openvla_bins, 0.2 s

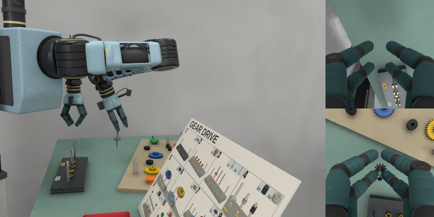R -170 68 1115, 32 90 30, 35 18 -92, 3, tips 19 -10 131, 19 10 131, -19 11 131, -19 -10 132. L -393 61 1220, -4 98 18, 100 4 0, 16, tips 19 16 131, 19 -16 131, -19 -16 131, -19 17 131. Base. Camera 424, 3 -98 -17

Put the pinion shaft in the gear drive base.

91 133 106 127 169 135 6 128 128 128 128 128 128 128 127 127 128 128 128 128 128 128 128 128 128 38 128 128 128 128 128 128 128 128 128 128 128 128 128 128 128
